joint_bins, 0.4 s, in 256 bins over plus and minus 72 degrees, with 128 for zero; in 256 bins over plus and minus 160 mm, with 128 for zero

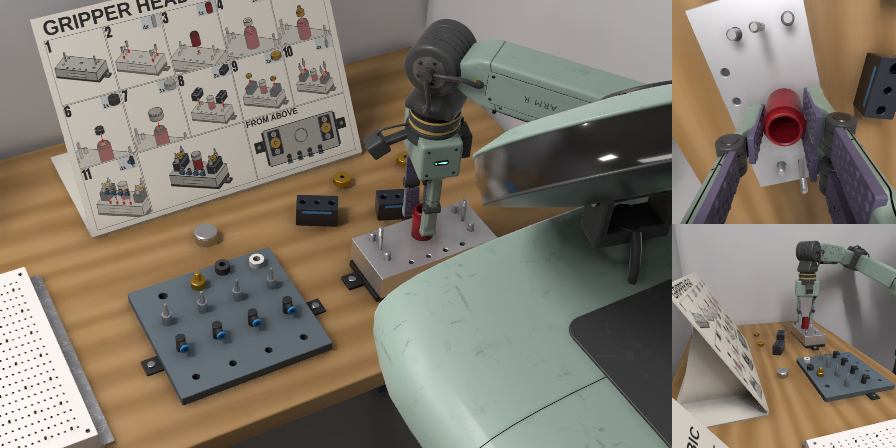R joints 82 109 -79 116 -68 91 -38, 619 -147 84, 0 0 -100, 96 -27 0, 28. Torso joints 618. Base. Camera -271 483 1070, 64 -36 -68, -47 -88 3

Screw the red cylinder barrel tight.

128 128 128 128 128 128 211 1 127 128 128 128
